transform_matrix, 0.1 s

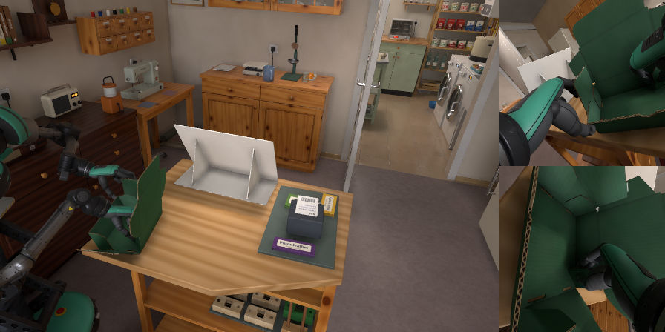R 539 -84 38, 33 -31 -89, 72 70 2, 0, tips 15 41 124, 23 54 125, 6 51 125, -10 43 56, -22 42 51. L 474 111 89, 54 -16 -83, -84 -8 -53, 71, tips 15 -3 124, 23 -88 125, 6 -89 125, -10 -40 66, -21 -39 59. Base. Camera 801 -951 791, 11 86 -49, 99 -11 3
right matrix: -0.612 0.718 0.330 0.539 0.646 0.696 -0.314 -0.084 -0.456 0.021 -0.890 0.038; gripper: 0.000; thumb: 0.015 0.041 0.124; index: 0.023 0.054 0.125; middle: 0.006 0.051 0.125; ring: -0.010 0.043 0.056; little: -0.022 0.042 0.051
left matrix: -0.021 -0.843 0.538 0.474 -0.983 -0.081 -0.165 0.111 0.182 -0.533 -0.827 0.089; gripper: 0.071; thumb: 0.015 -0.003 0.124; index: 0.023 -0.088 0.125; middle: 0.006 -0.089 0.125; ring: -0.010 -0.040 0.066; little: -0.021 -0.039 0.059
base: 0.000 0.000 0.000

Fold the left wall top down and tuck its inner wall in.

right matrix: -0.618 0.716 0.326 0.540 0.643 0.698 -0.314 -0.084 -0.452 0.016 -0.892 0.034; thumb: 0.009 0.068 0.111; index: 0.020 0.039 0.118; middle: 0.005 0.042 0.120
left matrix: -0.117 -0.814 0.569 0.478 -0.979 -0.003 -0.205 0.105 0.168 -0.581 -0.797 0.089; gripper: 0.059; thumb: 0.015 -0.015 0.125; index: 0.023 -0.082 0.125; middle: 0.006 -0.085 0.125; little: -0.021 -0.039 0.058
